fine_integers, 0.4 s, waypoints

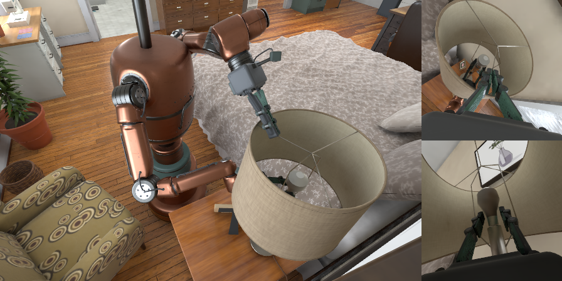R 711 -417 479, 71 -29 64, -37 -93 0, 44. L 608 -384 674, 61 -39 -69, -24 -92 31, 3. Camera 581 -831 1079, -21 65 -73, 95 32 1
71139,-41698,47944,11814,-2319,25256,4354,60750,-38377,67416,25792,-1639,9714,330

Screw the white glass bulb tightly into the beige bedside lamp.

71131,-41766,47968,10337,-4034,22143,2737,60734,-38425,67374,25861,-1459,9783,0
